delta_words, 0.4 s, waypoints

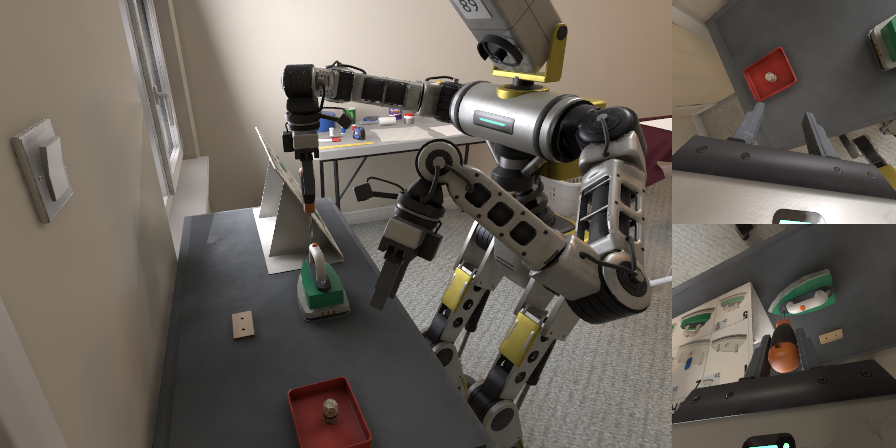R -72 323 872, 0 100 0, 10 0 -99, 33. L 56 381 548, -37 91 -18, 36 32 88, 54. Base. Camera 574, -2 43 90, 100 4 0

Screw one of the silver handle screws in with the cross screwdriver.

R left 1 down 7 cw 13 close 32 B500500500
